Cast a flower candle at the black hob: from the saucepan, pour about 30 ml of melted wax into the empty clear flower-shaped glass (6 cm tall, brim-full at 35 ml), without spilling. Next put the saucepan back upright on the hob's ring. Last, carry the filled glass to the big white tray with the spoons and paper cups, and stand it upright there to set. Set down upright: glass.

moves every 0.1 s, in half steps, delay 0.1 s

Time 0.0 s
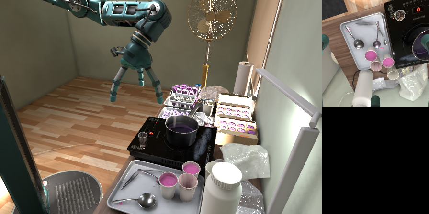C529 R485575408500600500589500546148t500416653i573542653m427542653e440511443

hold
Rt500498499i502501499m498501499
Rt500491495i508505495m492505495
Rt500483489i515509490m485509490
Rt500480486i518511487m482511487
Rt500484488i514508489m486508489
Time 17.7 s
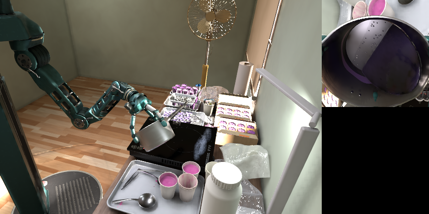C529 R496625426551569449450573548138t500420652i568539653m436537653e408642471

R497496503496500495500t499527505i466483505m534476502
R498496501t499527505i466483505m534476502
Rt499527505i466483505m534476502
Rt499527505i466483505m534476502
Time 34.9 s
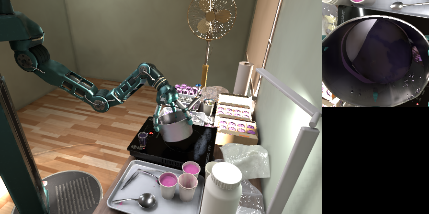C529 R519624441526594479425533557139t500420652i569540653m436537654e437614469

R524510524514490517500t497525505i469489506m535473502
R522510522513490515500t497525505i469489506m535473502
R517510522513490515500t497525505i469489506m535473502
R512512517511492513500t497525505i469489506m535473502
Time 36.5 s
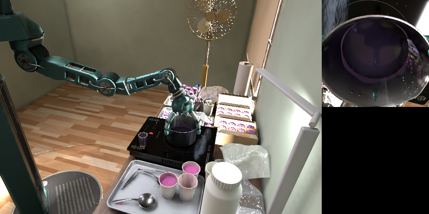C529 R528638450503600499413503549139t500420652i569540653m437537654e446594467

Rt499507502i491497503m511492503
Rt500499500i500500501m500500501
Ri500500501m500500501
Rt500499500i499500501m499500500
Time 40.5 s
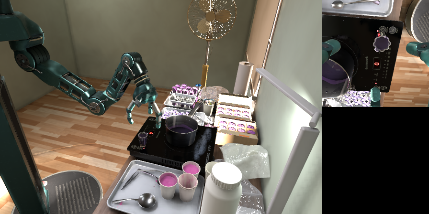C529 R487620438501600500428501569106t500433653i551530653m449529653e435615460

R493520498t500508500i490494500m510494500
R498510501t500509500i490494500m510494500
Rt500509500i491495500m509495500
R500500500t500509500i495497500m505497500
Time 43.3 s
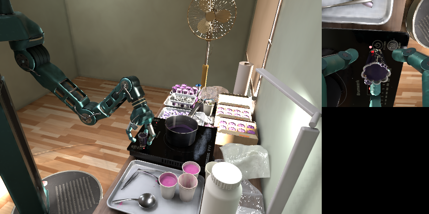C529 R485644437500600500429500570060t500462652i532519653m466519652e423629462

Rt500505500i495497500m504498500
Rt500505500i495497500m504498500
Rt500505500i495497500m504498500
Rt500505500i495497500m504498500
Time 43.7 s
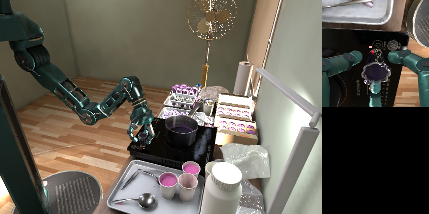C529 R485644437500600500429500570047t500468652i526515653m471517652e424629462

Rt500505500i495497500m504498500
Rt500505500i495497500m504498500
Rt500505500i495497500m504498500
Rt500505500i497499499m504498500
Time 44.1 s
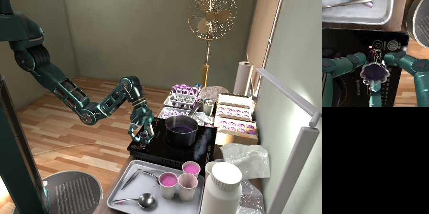C529 R485644437500600500429500570035t500475652i521512653m475514652e424629462

Rt500501500i497498499m501499500
Rt500506497i491495496m507496497
Rt500510495i485491493m513493494
Ri487492494m512493495
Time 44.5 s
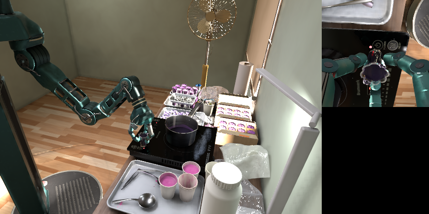C529 R485643437500600500429500570032t500476653i520511653m477513653e424629462

hold
Rt500508497
hold
hold
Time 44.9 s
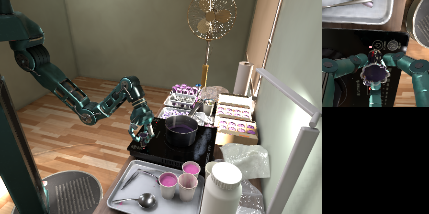C529 R485644437500600500429500570030t500477652i519511653m477513652e423629462

R500492500
R500486500
R500476500
R499468498
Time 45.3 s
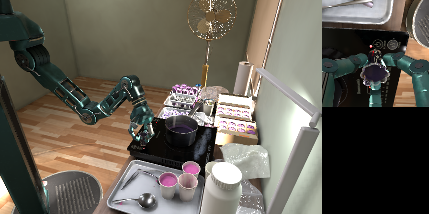C529 R485642437500600500429500570031t500477652i519511653m477513652e424628461

R499458492t500509496i487492493
R500452481500502500500t500510496i485491492m513492494
R502456460500506500500t500512495i483491491m515491493
R504466440500510500500i483490491m516491493
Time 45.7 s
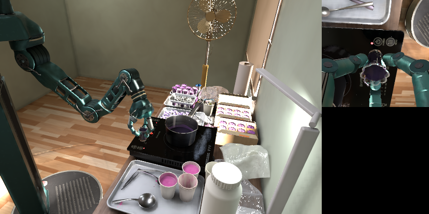C529 R485634435500600500429500571030t500477652i519511653m477513652e428624459

R505480423500514500500
R505490412500516500500
R504500408500516500500
R504508408499516498500
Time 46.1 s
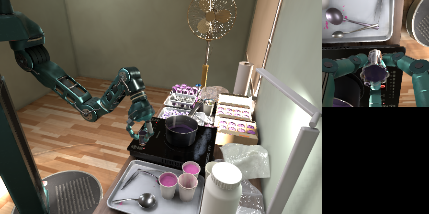C529 R486629419500600501437500577030t500477652i519511652m478513652e430617450

R505520412499516498500
R506528420497514499500
R503540436498510501500
R502546453497508499500
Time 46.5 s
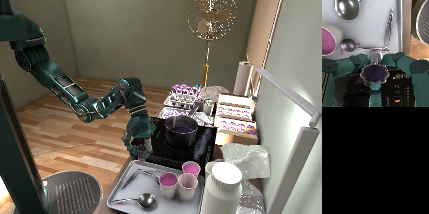C529 R487633399500600501446499584030t500477652i519511652m478513652e429612441

R502550474499506498500
R500548487
R501542496
R500534500
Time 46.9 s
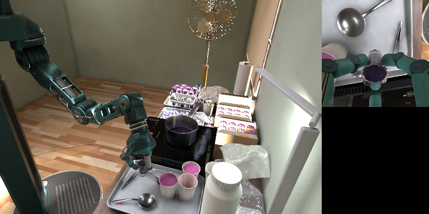C529 R487643392500600501450499586030t500477652i519511652m478513652e427613439

R500524500
R500514500
R500506500
hold
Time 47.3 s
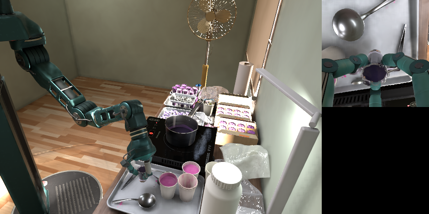C529 R487649392500600501450500586030t500477652i519511652m478513652e426615439

hold
hold
R501504502
R500508500
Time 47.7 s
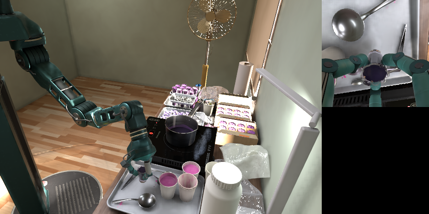C529 R487649392500600500450500586030t500477652i519511652m478513652e426616439

R498516501
R498520501
R500522500
R500520500
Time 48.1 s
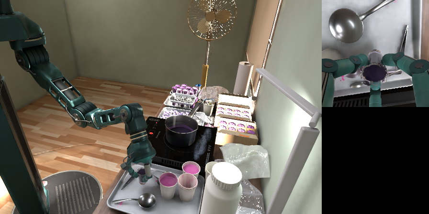C529 R487653392500600501450500586030t500477652i519511652m478513652e425617440

R500520500
R500516500
R500512500
R501510502
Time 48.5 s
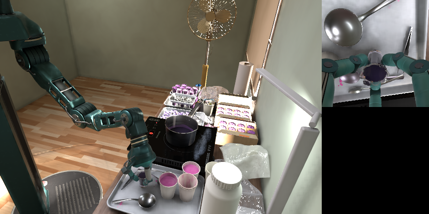C529 R487657392500600500450500586030t500477652i519511652m478513652e424618440

R501508502
R500504500
hold
hold
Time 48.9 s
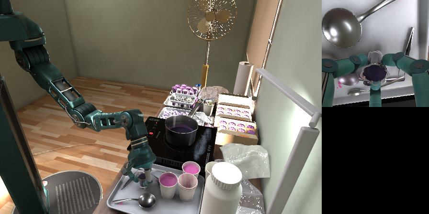C529 R487658392501600500450500586030t500477652i519511652m478513652e424618441

Rt500509497i487493494m512493495
Rt500503499i496497498m504498498
Rt500499500i501500500m499500500
Rt500499500
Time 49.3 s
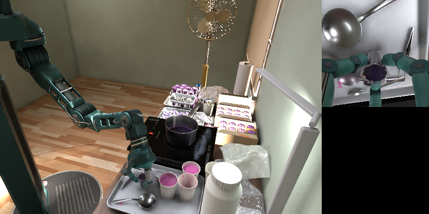C529 R487658392501600500450500586031t500477652i519511653m478513652e424618440

Rt500498500i501501500m499501500
Rt500498500i502501500m498501500
Rt500494500i506504500m495503500
R500500500t500491500i509505499m493504500
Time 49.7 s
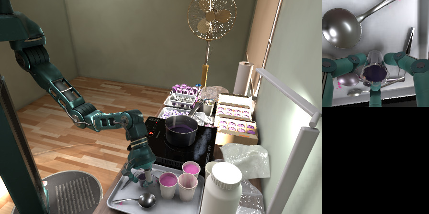C529 R487659392500600501450500586035t500475652i521512653m476514652e424619441

Rm495503500
Rm498501500
Ri502501500
hold
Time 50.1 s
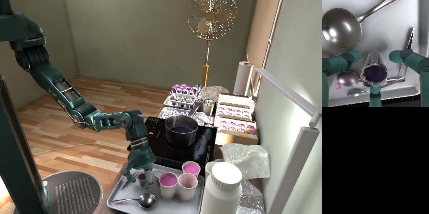C529 R487659392500600500450500586052t500466652i529517652m470517652e424619441

hold
R500490500t500494500i505503500m495503500
R500478500
R500460500t500495500
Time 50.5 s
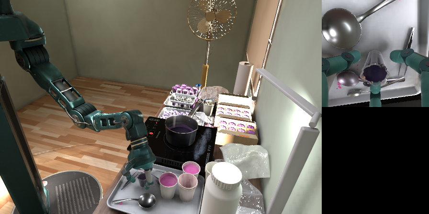C529 R487658392500600500450500586055t500464652i531518652m469518652e424618441

R498444501
R500426500
R500418500
R498424501
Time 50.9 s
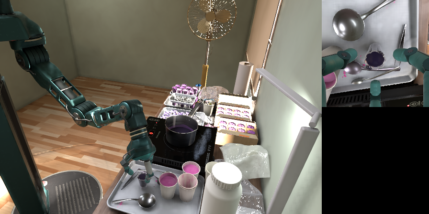C529 R487646392501600500450500586064t500459652i535520652m465520652e426615439

R500436500
R500454500
R500470500
hold
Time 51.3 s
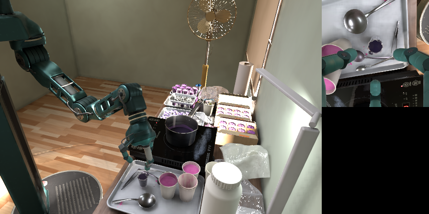C529 R487632392501600500450500586064t500459652i535520652m465520652e429608437

R500496500
hold
hold
hold
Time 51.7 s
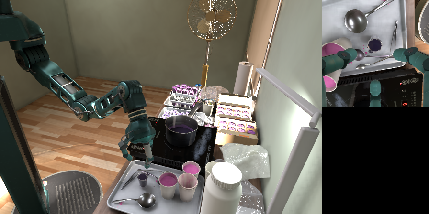C529 R487631392500600500450500586064t500459652i535520652m465520652e430607437

hold
hold
hold
hold
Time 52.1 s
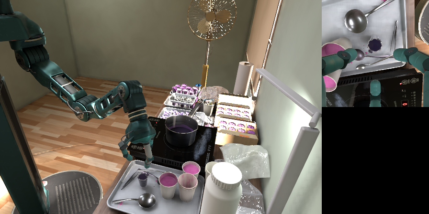C529 R487631392500600500450500586064t500459652i535520652m465520652e430607437

hold
hold
hold
hold
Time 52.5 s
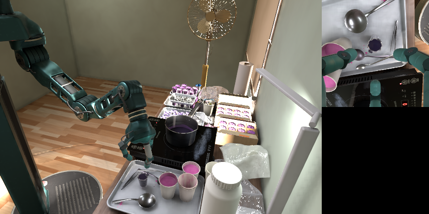C529 R487631392500600500450500586064t500459652i535520652m465520652e430607437

hold
hold
hold
hold
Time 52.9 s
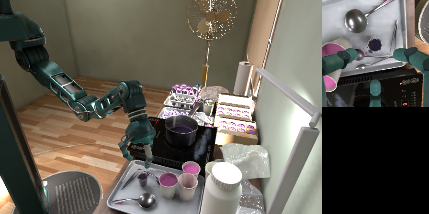C529 R487631392500600500450500586064t500459652i535520652m465520652e430607437

done
